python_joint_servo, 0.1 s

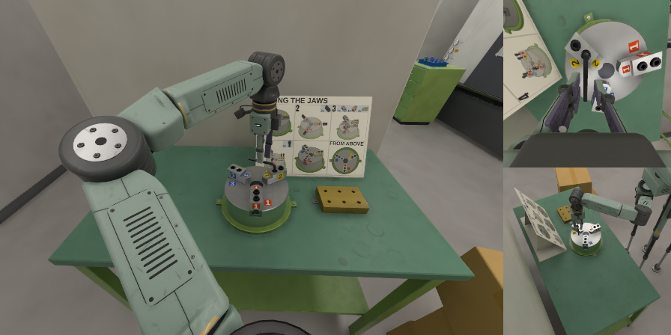R joints -61 115 81 90 64 98 -115, 728 102 183, 0 0 -100, -99 14 0, 24. Torso joints 606. Base. Camera 239 20 528, 76 18 -63, 23 -97 0
arm.servo_j([-1.066, 2.012, 1.417, 1.568, 1.123, 1.714, -2.000])
arm.gripper.move(0.024)
torso.move(0.606)
base.move(0.000, 0.000, 0.000)

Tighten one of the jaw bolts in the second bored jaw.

arm.servo_j([-1.064, 1.999, 1.434, 1.579, 1.135, 1.696, -2.011])
